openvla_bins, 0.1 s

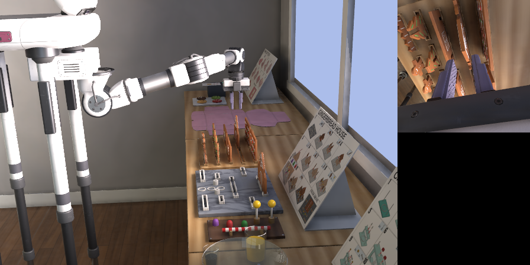R 164 -115 2176, 3 95 30, 100 -4 2, 25. Base. Camera 1529, -4 -95 -30

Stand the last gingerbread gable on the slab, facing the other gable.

128 131 130 128 128 128 57 128 128 128
